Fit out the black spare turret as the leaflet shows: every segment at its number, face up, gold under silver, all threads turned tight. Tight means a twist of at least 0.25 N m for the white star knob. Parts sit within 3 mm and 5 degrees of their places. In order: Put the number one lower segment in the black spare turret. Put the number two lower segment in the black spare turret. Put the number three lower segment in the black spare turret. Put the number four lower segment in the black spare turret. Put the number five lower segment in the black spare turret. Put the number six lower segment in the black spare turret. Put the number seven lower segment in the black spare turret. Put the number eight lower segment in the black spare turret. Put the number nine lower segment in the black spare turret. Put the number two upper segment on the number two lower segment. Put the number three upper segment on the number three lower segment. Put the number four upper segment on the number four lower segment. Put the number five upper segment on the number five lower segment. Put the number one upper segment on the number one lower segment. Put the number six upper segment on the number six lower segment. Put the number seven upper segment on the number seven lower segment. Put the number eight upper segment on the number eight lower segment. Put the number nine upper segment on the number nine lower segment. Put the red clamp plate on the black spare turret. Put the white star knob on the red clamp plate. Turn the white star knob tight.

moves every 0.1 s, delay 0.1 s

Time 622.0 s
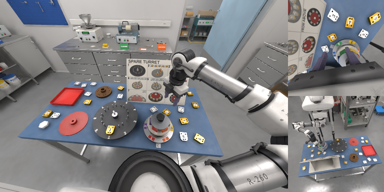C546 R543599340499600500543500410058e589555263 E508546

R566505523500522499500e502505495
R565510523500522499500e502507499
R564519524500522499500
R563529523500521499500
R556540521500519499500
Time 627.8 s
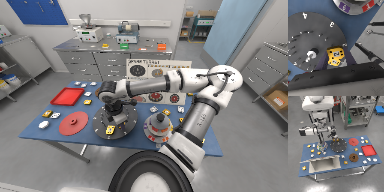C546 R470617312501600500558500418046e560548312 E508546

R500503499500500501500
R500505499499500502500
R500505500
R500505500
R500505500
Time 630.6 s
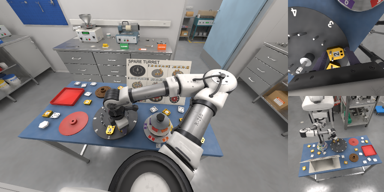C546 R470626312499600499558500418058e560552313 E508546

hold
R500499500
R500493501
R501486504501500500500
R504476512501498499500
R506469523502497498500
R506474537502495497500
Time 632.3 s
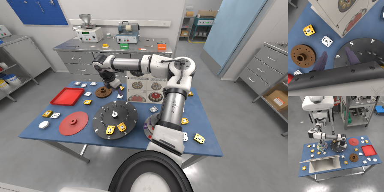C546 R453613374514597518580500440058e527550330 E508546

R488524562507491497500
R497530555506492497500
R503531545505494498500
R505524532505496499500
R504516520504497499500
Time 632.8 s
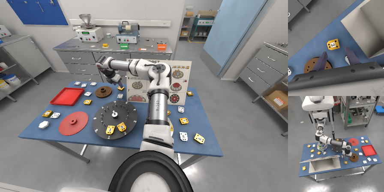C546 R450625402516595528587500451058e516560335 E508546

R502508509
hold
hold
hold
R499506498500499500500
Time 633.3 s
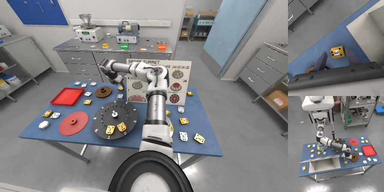C546 R451628405516594531588500453058e515561336 E508546

R498511497
R498515497
R499515499
R500511500
R500506500500500500478
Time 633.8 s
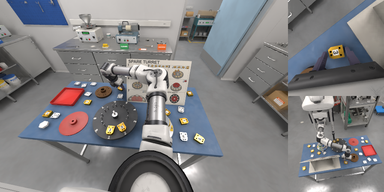C546 R450635405516594531588500453058e515564336 E508546

hold
hold
hold
hold
hold
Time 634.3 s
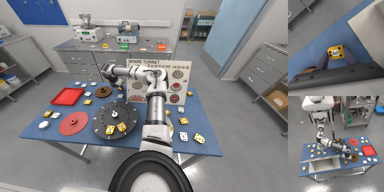C546 R450635404516594531589500453046e515564336 E508546

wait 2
R500496500
R500491500
R500481500
R500473500
R500463500
R500457500
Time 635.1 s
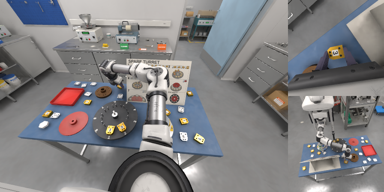C546 R450627404516594531589500453046e516559335 E508546

R500452500499499500500
R501452499499497500500
R502454494500491500500
R504459488501484500500
R507467480500474500500
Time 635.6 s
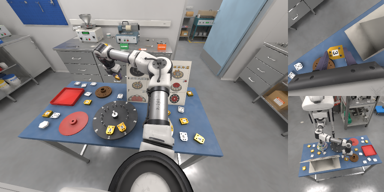C546 R451603403513594531592500462046e520547331 E508546

R508475474500466500500
R509485469500460500500
R509492465500456500500
R510497464500455500500e546516485
R510499464500455501500
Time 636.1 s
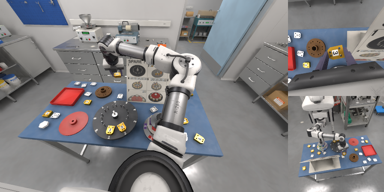C546 R455593387491594533596499529046e543547323 E508546

R510500463499455501500
R511500462499455500500
R511500461500455500500
R512500461500455501500
R512501461499454501500
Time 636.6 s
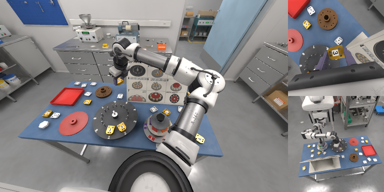C546 R461593368469594516544499590046e559559316 E508546

R513501461499454500500
R513501461500455500500
R514501461500455500500
R515507461499455500500
R515515462499454500500
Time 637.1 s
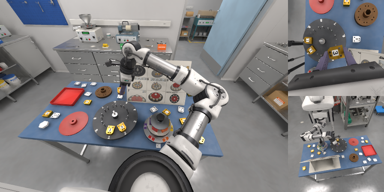C546 R469593347468594489464499593046e564570314 E508546

R515527462499455500500e504514497
R515536463499456500500e508506493
R515538467499461500500e506504494
R512535474500468500500e505502495
R508526482500478500500e503493496
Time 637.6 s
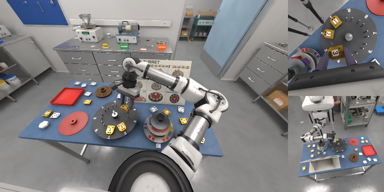C546 R476608330484594470412500547046e567575312 E508546

R505516489500486500500e501494498
R503505495
R501501498500498500500
R500500500
hold
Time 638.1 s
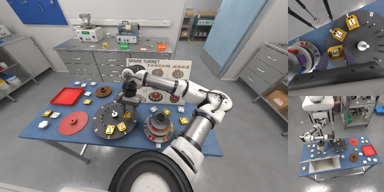C546 R479615324491594467403500525046e568573311 E508546

hold
hold
R500500500
R500503500
R500505500
R500505500500501499500
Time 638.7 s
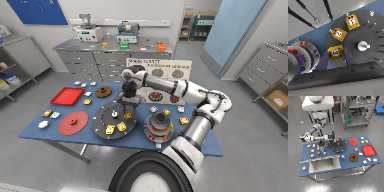C546 R479616325491594467403500525046e568573311 E508546

R500505500
R500505500
R500505500
R500505500
R500506500
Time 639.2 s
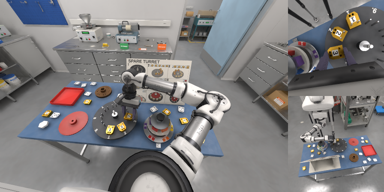C546 R479619325492594467403501526046e568575311 E508546

R500505500
R500505500
R500505500
R500506500
R500505500
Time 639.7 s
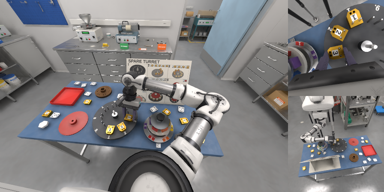C546 R479622325492594467403501526046e568576311 E508546

R500505500
R500505500
R500505500
R500505500
R500503500
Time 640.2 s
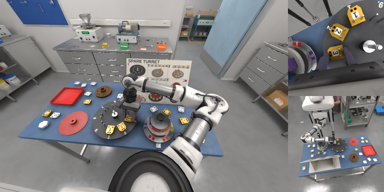C546 R479625325492594467403501526046e568578311 E508546

R500503500
R500500500
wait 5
R500500500500500500512
hold
hold
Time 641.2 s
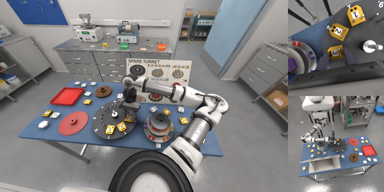C546 R479625325492594467403501526046e568578311 E508546

hold
hold
hold
R501496501
R502489501501501500500
R507477505502503500500
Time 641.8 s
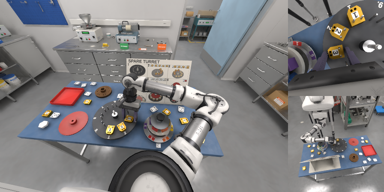C546 R479623325492594468404501526058e568576310 E508546

R516465512502507500500
R528464519503513499492
R541472525505518498500
R552484527506522497500
R559493525506524496500
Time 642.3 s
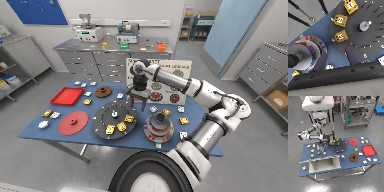C546 R496608335487597478414500550058e578568298 E508546

R563499520506525495500
R566501513505525495500
R567504505505525494500
R567508497505525493500
R566517489504525493500
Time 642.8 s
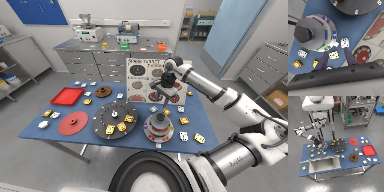C546 R531609341489599493445500584050e590568272 E508546

R564528481503525493500
R558535477503523494500
R548536477502520494500
R536530481501515495500
R523521487501510497500
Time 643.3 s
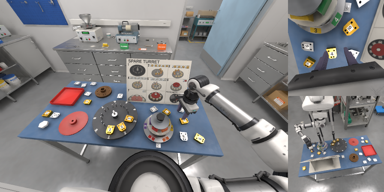C546 R557625331498600500479500598050e593573249 E508546

R512511492500505498500
hold
R501501499
R500500500
hold
R500502500
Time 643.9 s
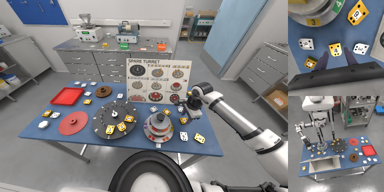C546 R562629328500600500485500599050e593575243 E508546

R501508500
R501513499
R501515499
R500512500
R500508500
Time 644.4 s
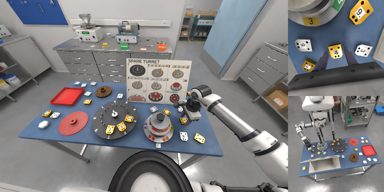C546 R563634328500600500485500599050e593578242 E508546

R500504500500500500478
hold
hold
hold
hold
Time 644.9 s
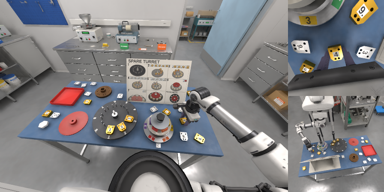C546 R563636328500600500485500599038e593578242 E508546

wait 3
R500496500
R500491500
R499482500
R496475500
R487465502500499500500
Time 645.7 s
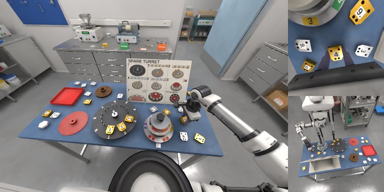C546 R562631328500600500485500599038e593575242 E508546

R477458504500498500500
R462455506500496500500
R451455507500495500500
R442459508499494500500
R437466509499494500500
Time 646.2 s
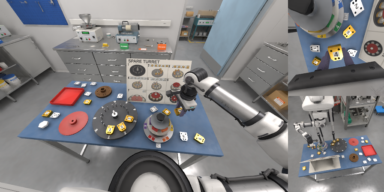C546 R544608331500600500479500598038e592561257 E508546

R435475510500493500500
R435483510500493500500
R435494510500494501500
R435504510500494501500
R435516510500493501500
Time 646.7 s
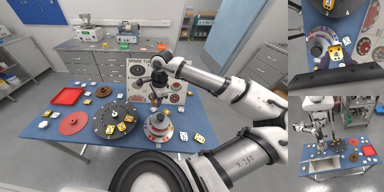C546 R510599335501600500468500595038e581551285 E508546

R437525510500493501500
R444531509500495501500
R454532508500496500500
R469525505501497500500
R481516503501498501500
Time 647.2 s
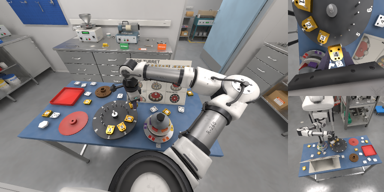C546 R481613339501600499459501591038e565552309 E508546

R491507502
hold
hold
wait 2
R500500500
R500502500
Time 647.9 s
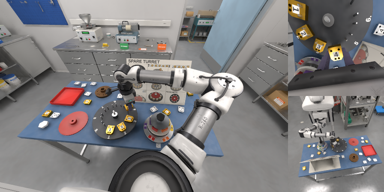C546 R477616340500600500458500591038e564553310 E508546

R500504500
R499505500
R499506499
R500506499
R500505500
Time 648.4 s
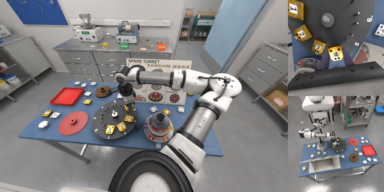C546 R477619340500600500458500591038e564555311 E508546

R500505500
R500505500
R500505500
R500505500
R500505500
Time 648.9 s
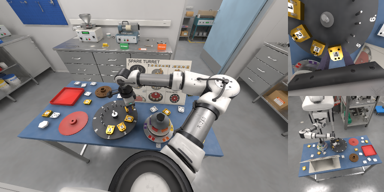C546 R477621340500600500458500591038e564556312 E508546

R500505500
R500505500
R500505500
R500505500
R500506500
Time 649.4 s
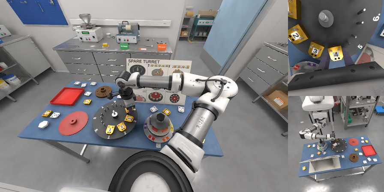C546 R477625340500600500458500591038e564558312 E508546

R500506500
hold
R500499500
hold
hold
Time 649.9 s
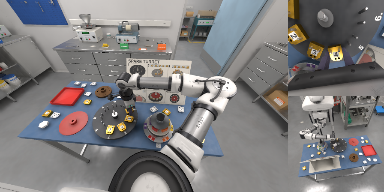C546 R477626340500600500458500591038e564558312 E508546

hold
hold
hold
R500500500500500500512
hold
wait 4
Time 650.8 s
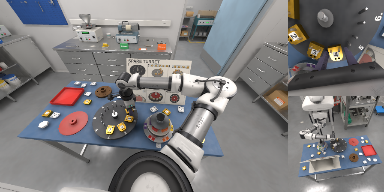C546 R477626340500600500458500591050e564558312 E508546

R501496500
R501489500
R497477500
R491464500
R481457500499502500508
R468460500499504501500
